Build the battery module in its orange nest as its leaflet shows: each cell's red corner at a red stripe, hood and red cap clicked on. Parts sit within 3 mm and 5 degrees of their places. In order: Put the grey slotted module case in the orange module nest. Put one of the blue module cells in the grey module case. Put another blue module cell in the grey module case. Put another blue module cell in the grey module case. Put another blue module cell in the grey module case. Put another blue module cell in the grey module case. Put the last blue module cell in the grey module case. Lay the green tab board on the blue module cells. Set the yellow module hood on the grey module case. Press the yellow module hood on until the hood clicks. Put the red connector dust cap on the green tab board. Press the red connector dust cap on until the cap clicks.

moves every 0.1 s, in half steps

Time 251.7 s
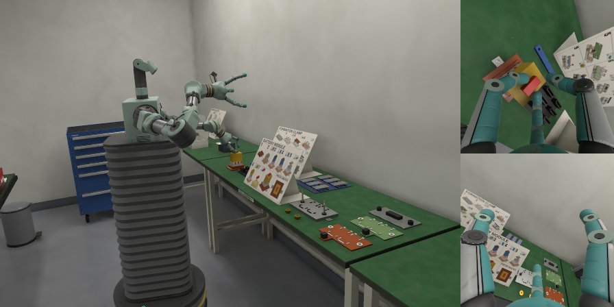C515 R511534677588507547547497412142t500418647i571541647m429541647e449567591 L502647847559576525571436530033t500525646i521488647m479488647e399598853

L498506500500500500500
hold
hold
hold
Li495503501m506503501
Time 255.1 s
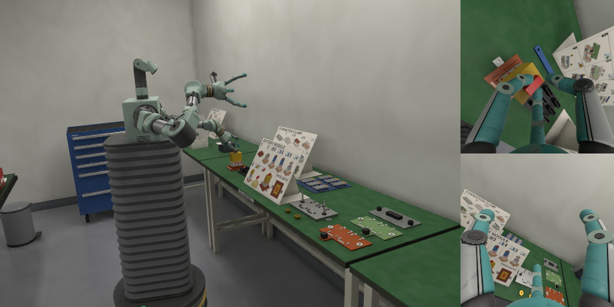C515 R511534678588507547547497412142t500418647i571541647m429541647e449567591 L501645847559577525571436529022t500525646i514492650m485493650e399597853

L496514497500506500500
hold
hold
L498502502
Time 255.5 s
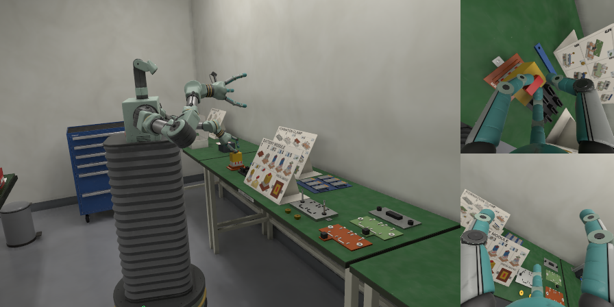C515 R510534677588507547547497412142t500418647i571541647m429541647e449567591 L501646847560577523572436527022t500525646i514493650m485493650e398597853

hold
hold
hold
hold
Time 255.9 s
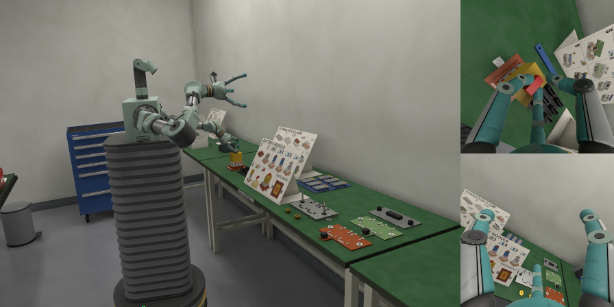C515 R511534677588507547547497412142t500418647i571541647m429541647e449567591 L501647847560577523572436527022t500525646i514493650m485493650e398597853

Li506497500m494497500
Li505497500m495497500
Li505497500m495497500
Li505497499m495497499
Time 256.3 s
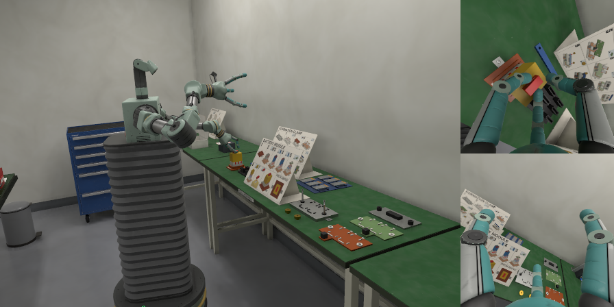C515 R511534677588507547547497412142t500418647i571541647m429541647e449567591 L501647847560577523572436527029t500525646i518490650m481491650e398597853

Li504497499m496497499
Li503497499m497497499
Li501499498m499498498
Lm501499498
hold
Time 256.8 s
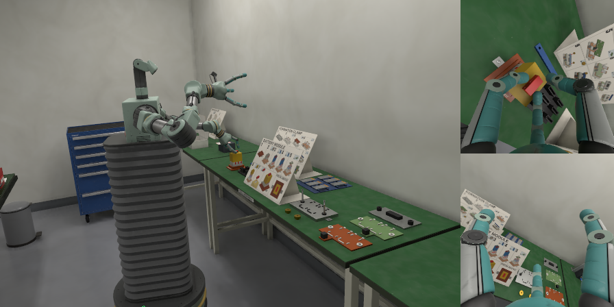C515 R511534677588507547547497412142t500418647i571541647m429541647e449567591 L501647847560577523572436527034t500525646i521488647m479488647e398597853

Li500500499
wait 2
L498480498t500508501i507495500m492496500e502502498
L496462497t500516501i515491500m485491500
L488440496t500523500i521488500m479488500
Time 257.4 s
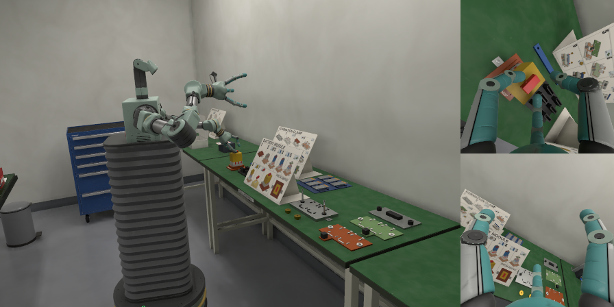C515 R511534677588507547547497412142t500418647i571541647m429541647e449567591 L501644847560577523572436527055t500536647i530482647m470482647e398597853

L479422492t500526500i523487500m477486500
L466406486t500523499i521488499m479488499
L452394482i514492499
L445390479
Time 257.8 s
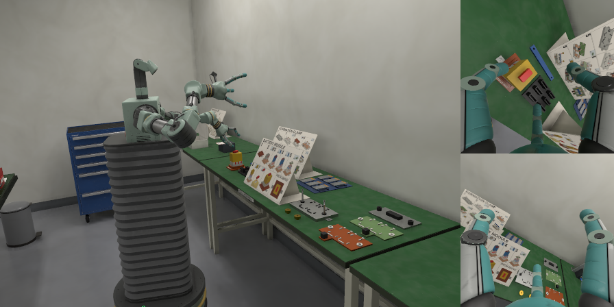C515 R511534677588507547547497412142t500418647i571541647m429541647e449567591 L496629845560576523571435527107t500562646i553470647m447469647e395590857

L441390478t500502500
L447400479
L452412482
L464432486
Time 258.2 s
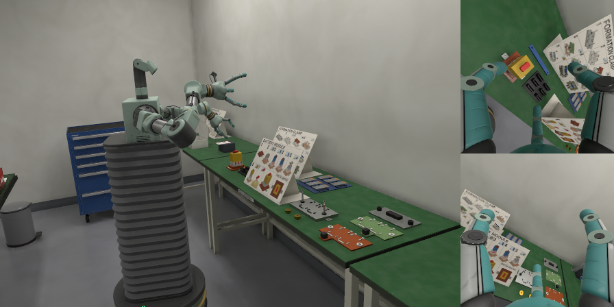C515 R510534677588507547547497412142t500418647i571541647m429541647e449567591 L487613841560576523571435527110t500563646i554469646m446469646e391580860

L473450490
L483470493
hold
hold
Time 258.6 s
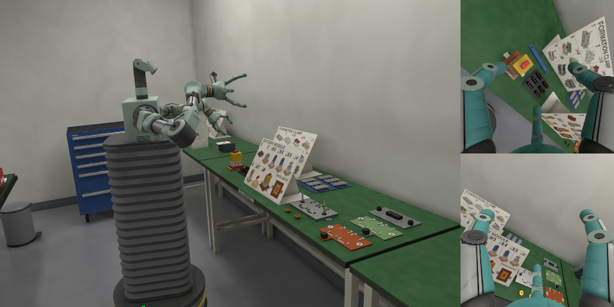C515 R511534677588507547547497412142t500418647i571541647m429541647e449567591 L485608840560577523572436527110t500563646i554469646m446469646e389577861

hold
hold
hold
hold
